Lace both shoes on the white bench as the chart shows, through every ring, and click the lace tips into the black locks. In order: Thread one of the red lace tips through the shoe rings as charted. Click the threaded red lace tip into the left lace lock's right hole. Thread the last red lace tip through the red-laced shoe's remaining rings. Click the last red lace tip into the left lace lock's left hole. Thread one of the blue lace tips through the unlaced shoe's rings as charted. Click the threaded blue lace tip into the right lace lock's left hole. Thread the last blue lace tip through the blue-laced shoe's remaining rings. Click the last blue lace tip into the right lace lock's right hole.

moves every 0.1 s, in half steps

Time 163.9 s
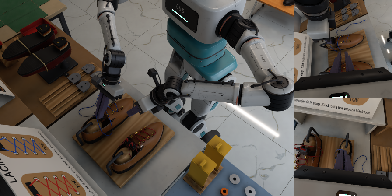C555 R437735390464586464429500570005e449667487 L471728389441579516566536567015e582661361

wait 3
R502508499
R502504499
R502500499
R502498499
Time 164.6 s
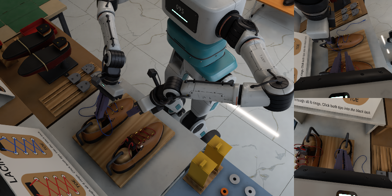C555 R436735390465587465429500570005e449667487 L470728389441579516566536567015e582661361

L500500500
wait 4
R502498499499500498520
hold
hold
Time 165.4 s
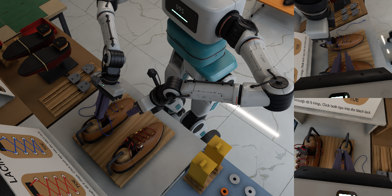C555 R437735390466587464429500570021e449667487 L470728389441579516566536567015e582661361

hold
hold
hold
R501492504
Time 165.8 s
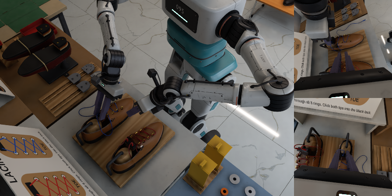C555 R437734390466587464429501570025e449667487 L470728389441579516566536567015e582661361

R508478509
R510460518
R507444526e490458522
R503446540503500497500e485458532
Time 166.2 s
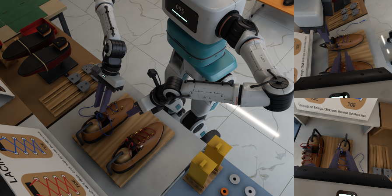C555 R438724394465587464429501570025e447661491 L470728389441579516566536567015e582661361

R497464558506500495500
R501492581518500484500
R512520606536500466500
R521540622546498455500
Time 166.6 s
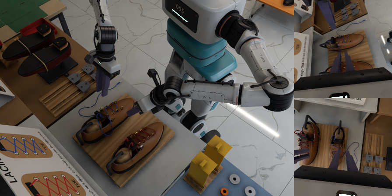C555 R440723411478595477429500570025e441659500 L470728389441579516566536567015e582661361

R523548628543498458500
R524550625532498470500e472524550
R523554618517500486500e468522576
R522564611e470524584
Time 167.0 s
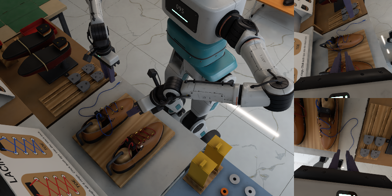C555 R445736441499600499428500570025e435664513 L470728389441579516566536567015e582661361

R520572602503500497500
R514576580
R505578551
R498576525
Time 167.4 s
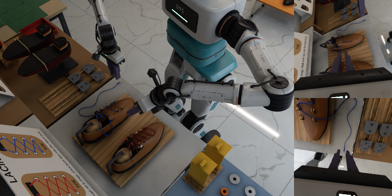C555 R448750455500600499428501569025e431672528 L470728389441579516566536567015e582661361

R495570512
R495554504
R498530501e500506497
R500510500e500496497
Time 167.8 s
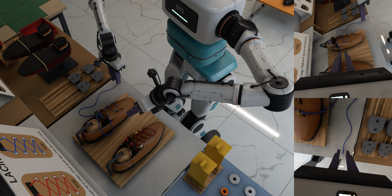C555 R447762457500600500428500569025e431677528 L470728389441579516566536567015e582661361

R500502500
hold
hold
R499514498500498500500
R499526498
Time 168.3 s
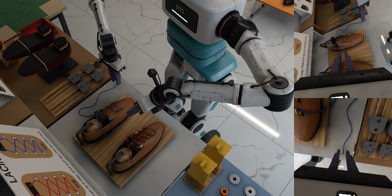C555 R447765457500600500427500569025e431677528 L470728389441579516566536567015e582661361

R499530498500498500500
R497526500
R500518500
R500512500
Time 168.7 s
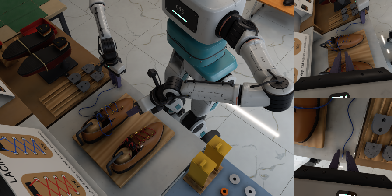C555 R446769457501600500427500568025e431680527 L470728389441579516566536567015e582661361

R500506500
hold
hold
R500504500500500500476
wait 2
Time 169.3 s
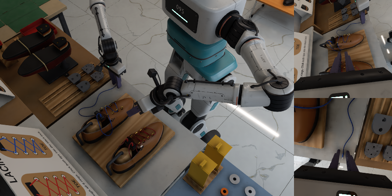C555 R446770457500600500427500568021e431681527 L470728389441579516566536567015e582661361

hold
hold
hold
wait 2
R509454492
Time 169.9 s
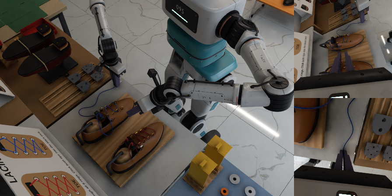C555 R446770456500600500427500568005e431681527 L470728389441579516566536567015e582661361

R518412484
R518420481498506501500 L500502503
R516456481498514501500 L498506504501500502500
R511474480496524501500e503482485 L497512508503502503500
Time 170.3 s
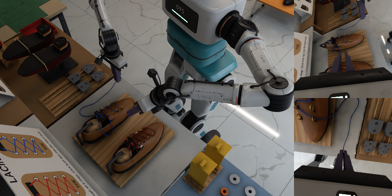C555 R450755453499600499429500571005e431674525 L470728389441579516565536567015e582661361

R507476478492534499500e502482493 L496516511503502503500
R507476478490546501500 L496520514503502503500e496506498
R506480479487556501500 L493522517504502505500e493506498
R502482475484562503500 L491522521505504506500e493506498
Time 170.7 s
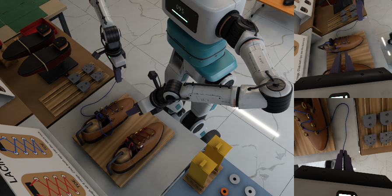C555 R451750448497600492459506591005e432671524 L469732392439577519565536566015e581662361

R500486476484568503500 L494528521505504506500
R499484474484572503500 L493528519505502506500
R496486474483574504500 L491528521505502506500
R497490476483572504500 L491526521505504506500
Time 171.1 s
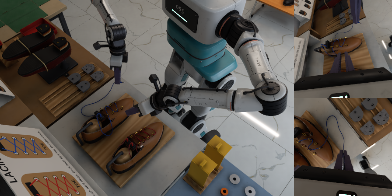C555 R451746442487598484511518598004e432670522 L467739397436573523565536566015e579665360

R497492476483568504500 L493526519505504506500
R496492474484562506500 L494524518504502505500
R496492474487554506500 L495520515505502503500
R498494473490544506500e513498457 L495516512505502503500
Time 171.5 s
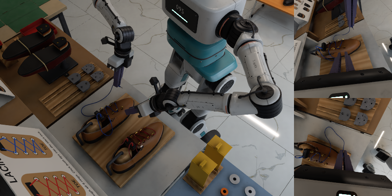C555 R450745437474595481553530579004e434671515 L466744401434570528566536566015e576669360

R499496472492534507500e516492454 L497514508
R501498470495522510500e516494457 L500508506500500503500
R504498468498512510500e519502455 L500504503
R506500461504508510500e525510444
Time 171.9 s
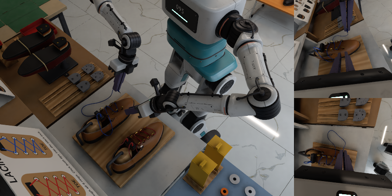C555 R450744431466593483565536567004e437670505 L465746402433568529565536566015e576670360

R508500454508506509500e535506433 L500500500
R509498452508504509500
R507498457508504509500
R502500469505502506500 L498500501
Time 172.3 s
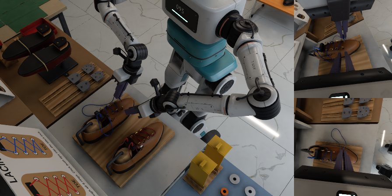C555 R452744420458591492566536566004e445671491 L465746402433568529565536566015e576670360

R500502479503500503500 L496502501
R497506487501500502500 L488510505
R496510490 L481518509
R496512493 L479520510
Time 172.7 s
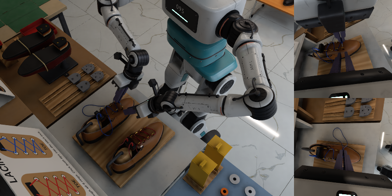C555 R452745416457590493565536567004e448672487 L463748403433568529565536566015e572671360

R498510494 L482518507
L490510504
R500502500
hold
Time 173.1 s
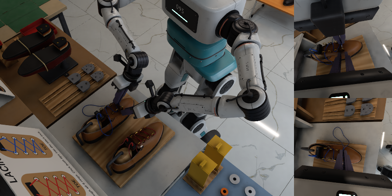C555 R451746415457590493565536567004e449673487 L461751404433568529565536566015e569672360

R500500500 L500498500
hold
R502500499
R503502495499500498500 L498500501
R508504491497500497500 L497502503502500499500
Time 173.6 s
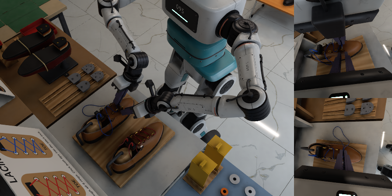C555 R452747415458590493566536566004e449673487 L460750405433568529565536566015e569672360

R508506488496498495500 L495504504
R509506486495498494500 L494502502
R511504488493496492500
R509504489495496494500 L497500503
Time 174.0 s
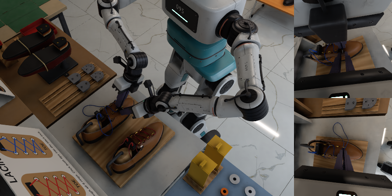C555 R454748412462592488566536566004e448675487 L459751405433569529566536567015e567672360

hold
hold
hold
R500500500
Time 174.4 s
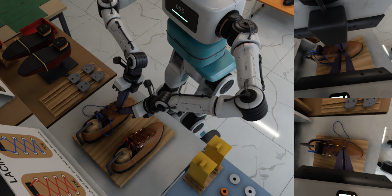C555 R454748411463592488566536566004e448675487 L459751405433569529566536567015e567672360

hold
hold
L500500500500500500485
hold
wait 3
